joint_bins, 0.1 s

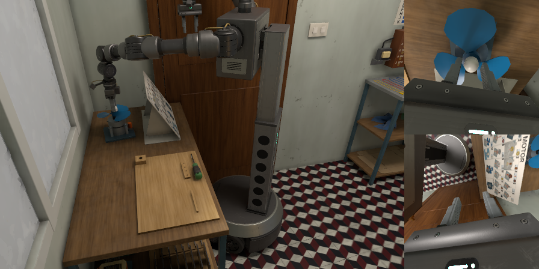R joints 152 -3 -102 110 -46 52 -88, 312 45 533, 0 0 -100, 82 58 0, 48. L joints 87 19 -109 45 -74 12 -33, 663 301 167, 0 0 -100, 49 -87 0, 41. Torso joints 849. Base. Camera -280 1459 842, 30 -80 -52, -94 -35 -2

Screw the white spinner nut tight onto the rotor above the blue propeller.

127 128 128 129 128 127 129 110 127 129 129 129 128 127 174 94 130 128 128 128
